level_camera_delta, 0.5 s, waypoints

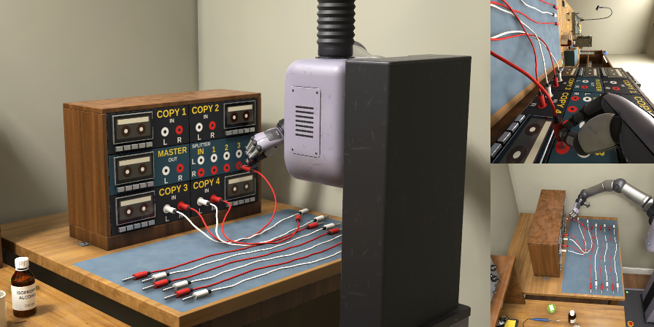R 10 378 1944, -56 76 33, -69 -21 -70, 0, tips 13 36 103, 14 47 104, 6 37 56, -8 35 50. Base. Camera 1334, 0 19 98, 100 0 0

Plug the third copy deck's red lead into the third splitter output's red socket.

R499501501500500500514t500485502i499511502m499500504r500499505 B500500500
